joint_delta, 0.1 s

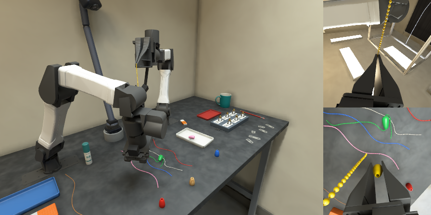R joints 31 27 78 77 75 81, 339 -30 108, -17 21 -96, 77 63 0, 19. L joints 51 -24 113 -7 88 -2, 308 -17 406, 59 -79 15, 80 61 3, 3. Camera 786 -318 476, -72 60 -36, 64 76 -2

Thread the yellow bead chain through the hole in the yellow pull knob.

R513487531478502514498 L500500500492500500499
